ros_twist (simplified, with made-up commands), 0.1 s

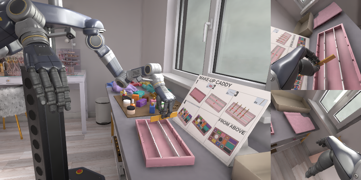R 401 -331 1013, 0 0 -100, 94 -34 0, 96, tips 15 -12 123, 21 106 124, 4 106 125, -13 107 122, -28 104 102. L 537 144 834, 1 -2 -100, -86 51 -2, 0, tips 15 -39 124, 24 -53 126, 6 -54 125, -10 -43 56, -22 -42 51. Base. Camera 762 -610 1143, -43 87 -24, 89 45 2

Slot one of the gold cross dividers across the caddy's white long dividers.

right_twist: {linear: {x: 0.000, y: 0.000, z: 0.000}, angular: {x: 0.00, y: 0.00, z: 0.00}}
right_gripper: {position: 0.096}
right_thumb: {thumb_x: 0.000, thumb_y: 0.000, thumb_z: 0.000}
right_index: {index_x: 0.000, index_y: 0.000, index_z: 0.000}
right_middle: {middle_x: 0.000, middle_y: 0.000, middle_z: 0.000}
right_ring: {ring_x: 0.000, ring_y: 0.000, ring_z: 0.000}
right_little: {little_x: 0.000, little_y: 0.000, little_z: 0.000}
left_twist: {linear: {x: 0.069, y: -0.269, z: -0.019}, angular: {x: 0.00, y: -0.05, z: -0.86}}
left_gripper: {position: 0.000}
left_thumb: {thumb_x: 0.000, thumb_y: 0.000, thumb_z: 0.000}
left_index: {index_x: 0.000, index_y: 0.000, index_z: 0.000}
left_middle: {middle_x: 0.000, middle_y: 0.000, middle_z: 0.000}
left_ring: {ring_x: 0.000, ring_y: 0.000, ring_z: 0.000}
left_little: {little_x: 0.000, little_y: 0.000, little_z: 0.000}
cmd_vel: {linear: {x: 0.000, y: 0.000}, angular: {z: 0.00}}
